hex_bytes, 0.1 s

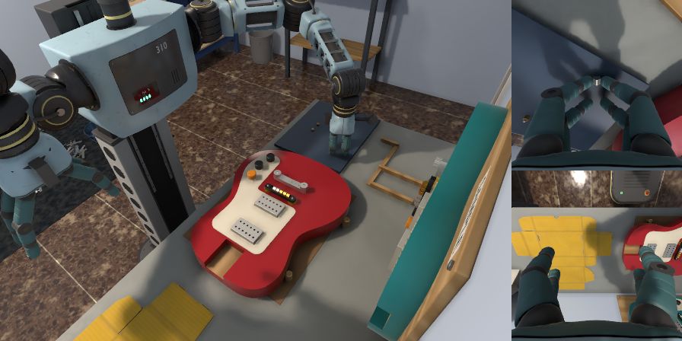R -305 363 298, 0 100 0, 60 0 80, 112, tips 19 -66 131, 19 66 131, -19 66 131, -19 -66 131. L 198 660 737, -2 100 0, -16 0 -99, 9, tips 18 13 131, 19 -13 131, -19 -13 131, -19 13 131. Base. Camera 684, -5 71 71, 100 7 0

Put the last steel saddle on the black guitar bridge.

800800800800800800000800800800800800800800800800800800800800800800800800800FFF800800800800800800800817800800800800800800800
